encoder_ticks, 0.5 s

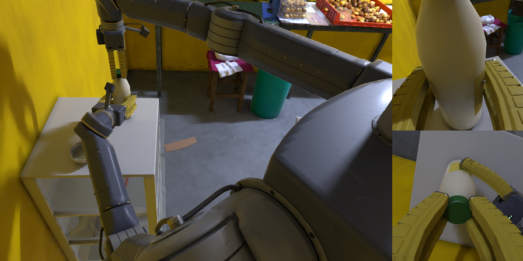R joints 90 -7 -82 33 -135 115 -69, 765 38 181, 1 1 -100, -94 34 -1, 22. L joints 28 2 -9 86 -146 59 -56, 769 35 69, 70 -66 -26, -68 -73 0, 59. Camera -22 318 684, 58 -46 -68, -57 -82 6
3070,1973,1119,2421,513,3351,1264,22,2371,2066,1942,3029,383,2721,1411,59

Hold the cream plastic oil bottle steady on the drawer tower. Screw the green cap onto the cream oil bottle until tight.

3055,1966,1168,2419,438,3378,1992,2,2372,2066,1941,3030,379,2722,1412,49
